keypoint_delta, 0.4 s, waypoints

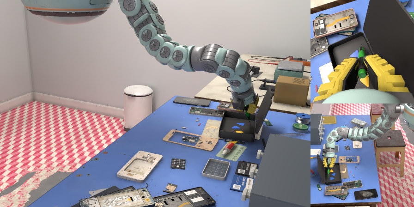R 317 385 1074, 35 76 54, 84 -1 -54, 6. Camera 472, 1 33 94, 100 -3 0

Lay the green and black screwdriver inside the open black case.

R489526483504501496494501503
